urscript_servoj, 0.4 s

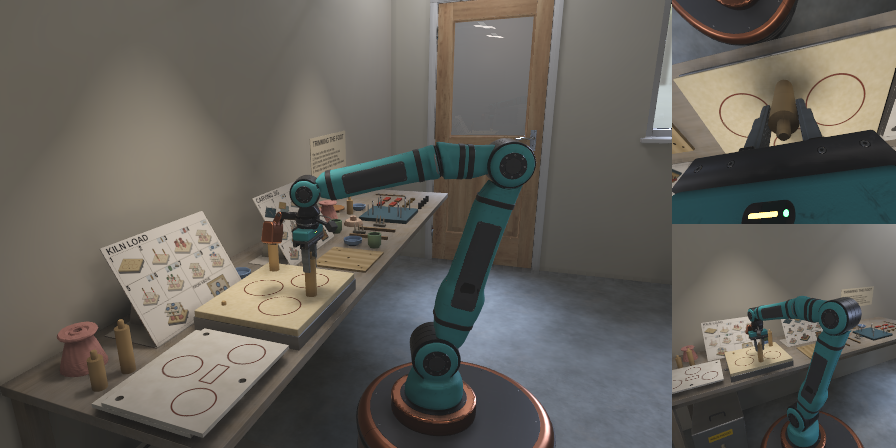R joints 5 -22 124 0 78 16, 426 -33 152, 0 0 -100, 36 93 0, 33. Base. Camera 331 1277 648, 1 -96 -27, -100 0 -3
servoj([0.0877, -0.3824, 2.1675, -0.0020, 1.3554, 0.2822])
rq_move(178)
set_base([0.000, 0.000, 0.0000])

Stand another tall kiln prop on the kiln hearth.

servoj([0.0863, -0.3821, 2.1689, -0.0013, 1.3545, 0.2833])
rq_move(136)
set_base([0.000, 0.000, 0.0001])
